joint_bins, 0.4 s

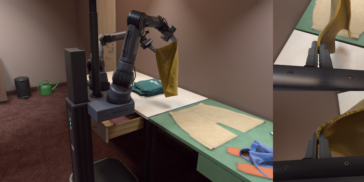R joints -48 16 -21 87 -48 43 145, 579 -96 1325, 81 -1 -58, -58 16 -80, 3. L joints 50 47 90 93 -48 49 -39, 554 107 1223, 46 -67 -59, -89 -35 -29, 3. Torso joints 590. Base. Camera -563 -1260 1491, 53 78 -33, 83 -56 2

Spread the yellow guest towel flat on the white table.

162 112 147 135 186 103 54 0 102 120 125 94 126 176 87 0 128 128 128 128
